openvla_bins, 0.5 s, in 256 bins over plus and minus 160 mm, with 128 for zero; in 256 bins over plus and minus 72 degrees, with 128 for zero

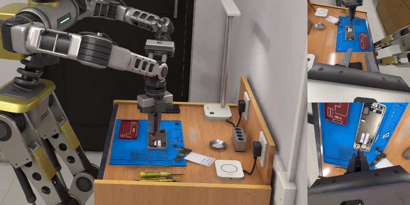R 2 87 1732, -3 92 38, 89 -16 44, 11. L 4 -133 1990, -20 85 -49, -97 -11 21, 40. Base. Camera 825, 3 -92 -38

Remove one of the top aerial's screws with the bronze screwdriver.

128 128 127 131 33 88 0 128 128 128 128 128 128 92 128 128 128
